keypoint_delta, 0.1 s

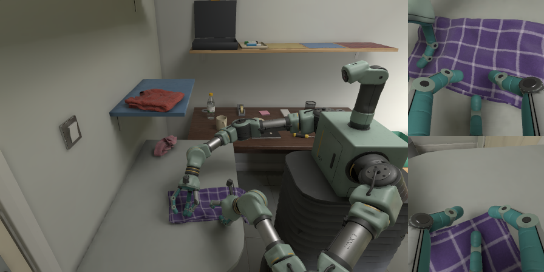R -94 720 683, -21 65 -73, -79 33 51, 44, tips 0 -30 147, 26 15 147, -26 15 147. L 54 723 697, -40 71 59, 71 -17 68, 45, tips 0 30 146, 26 -15 146, -26 -15 147. Base. Camera 1543, -1 48 88, 100 2 0

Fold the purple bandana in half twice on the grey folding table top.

R501505501503498497496501502t500500500i500500500m500500500 L499505501504500502497502496t500500500i500500500m500500500 B500500500
